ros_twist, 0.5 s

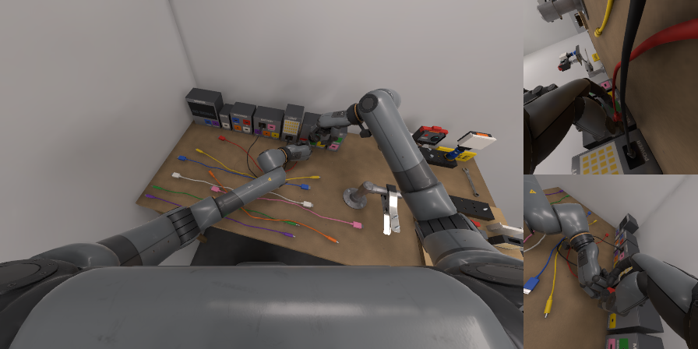R 577 -223 949, 2 5 -100, 48 88 5, 0, tips 26 34 114, 25 62 115, 6 35 77, -12 33 68. L 629 -174 863, 91 -25 -33, 26 97 -2, 14, tips 25 -24 124, 26 -75 125, 6 -35 76, -12 -33 68. Base. Head 0 58. Camera 119 0 1441, 53 0 -85, 0 -100 0

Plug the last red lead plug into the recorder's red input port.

right_twist: {linear: {x: 0.000, y: 0.000, z: 0.000}, angular: {x: 0.00, y: 0.00, z: 0.00}}
right_gripper: {position: 0.000}
right_thumb: {thumb_x: -0.002, thumb_y: -0.005, thumb_z: 0.006}
right_index: {index_x: -0.001, index_y: 0.007, index_z: 0.007}
right_middle: {middle_x: 0.000, middle_y: 0.000, middle_z: 0.000}
right_ring: {ring_x: 0.000, ring_y: 0.000, ring_z: 0.000}
left_twist: {linear: {x: -0.085, y: 0.024, z: 0.060}, angular: {x: 0.00, y: 0.00, z: 0.00}}
left_gripper: {position: 0.025}
left_thumb: {thumb_x: -0.015, thumb_y: 0.014, thumb_z: -0.033}
left_index: {index_x: 0.001, index_y: 0.009, index_z: -0.032}
left_middle: {middle_x: 0.000, middle_y: -0.017, middle_z: -0.001}
left_ring: {ring_x: -0.002, ring_y: -0.013, ring_z: -0.002}
cmd_vel: {linear: {x: 0.000, y: 0.000}, angular: {z: 0.000}}
head: {pan: 0.00, tilt: 0.00}
